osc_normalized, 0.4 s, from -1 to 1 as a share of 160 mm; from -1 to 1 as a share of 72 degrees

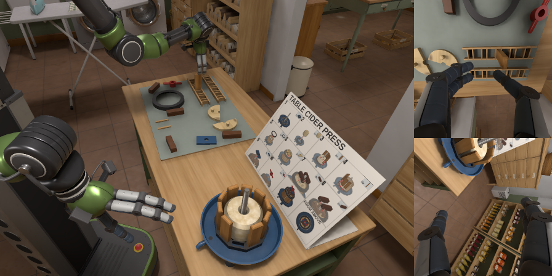R 458 -169 295, 76 10 -64, 63 9 77, 126, tips 0 -75 146, 12 74 147, -12 74 147. L 330 706 171, 2 0 -100, -45 89 -1, 35, tips 0 27 145, 12 -25 147, -12 -25 147. Base. Camera 639 -407 773, -18 72 -67, 97 25 1

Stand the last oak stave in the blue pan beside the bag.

[-0.001, 0.003, 0.001, 0.000, 0.000, 0.000, -1.00, 0.000, 0.000, 0.000, 0.000, 0.000, 0.000, 0.000, 0.000, 0.000, -0.085, 0.156, -0.161, -0.001, 0.008, 0.049, 0.45, 0.000, 0.000, 0.000, 0.000, 0.000, 0.000, 0.000, 0.000, 0.000, 0.000, 0.000, 0.000]
